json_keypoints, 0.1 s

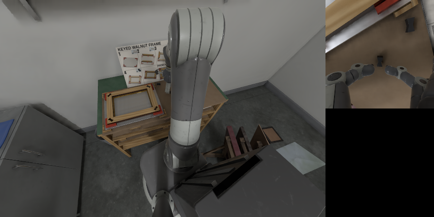R 502 -208 61, 0 0 -100, 73 -68 0, 23, tips 0 -24 158, 30 124 157, 0 22 160, -30 125 157. Base. Head -29 56. Camera 17 122 663, 48 -28 -83, -49 -87 0
{"arm": {"points": [502.2, -208.4, 180.6, 486.3, -193.4, 60.7, 517.6, -222.5, 60.5], "thumb": [0.0, -23.9, 157.6], "index": [30.3, 124.4, 156.7], "middle": [0.0, 22.0, 159.7], "ring": [-30.3, 124.7, 156.6]}, "base": [0.0, 0.0, 0.000], "head": [-0.511, 0.971]}

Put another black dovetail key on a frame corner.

{"arm": {"points": [501.8, -208.7, 172.1, 486.0, -193.7, 52.1, 517.6, -222.9, 52.0], "thumb": [0.0, -24.3, 157.8], "index": [30.3, 124.5, 156.7], "middle": [0.0, 22.3, 159.9], "ring": [-30.3, 124.2, 157.3]}, "head": [-0.510, 0.969]}
